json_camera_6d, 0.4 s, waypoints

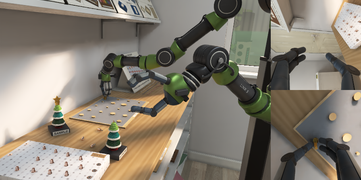R -197 24 1470, -4 96 27, 59 24 -77, 15, tips 0 -17 146, 12 16 147, -12 15 147. L 0 16 596, -96 16 -22, 9 95 29, 53, tips 0 35 145, 12 -35 146, -12 -35 146. Base. Camera 1265, 4 -96 -26
{"right": {"position": [-0.197, 0.024, 1.470], "rotation": [0.807, -0.131, 0.576, 0.590, 0.237, -0.772], "gripper": 0.015, "thumb": [0.000, -0.017, 0.146], "index": [0.012, 0.016, 0.147], "middle": [-0.012, 0.015, 0.147]}, "left": {"position": [0.000, 0.016, 0.596], "rotation": [-0.260, -0.262, 0.929, 0.090, 0.952, 0.294], "gripper": 0.053, "thumb": [0.000, 0.035, 0.145], "index": [0.012, -0.035, 0.146], "middle": [-0.012, -0.035, 0.146]}, "base": [0.000, 0.000, 0.000]}

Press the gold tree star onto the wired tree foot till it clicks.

{"right": {"position": [-0.197, 0.028, 1.471], "rotation": [0.807, -0.130, 0.576, 0.590, 0.238, -0.772], "gripper": 0.013, "thumb": [0.000, -0.014, 0.146], "index": [0.012, 0.013, 0.147], "middle": [-0.012, 0.013, 0.147]}, "left": {"position": [-0.001, 0.016, 0.596], "rotation": [-0.260, -0.263, 0.929, 0.090, 0.951, 0.295], "gripper": 0.053, "thumb": [0.000, 0.036, 0.145], "index": [0.012, -0.034, 0.146], "middle": [-0.012, -0.034, 0.146]}, "base": [0.000, 0.000, 0.000]}
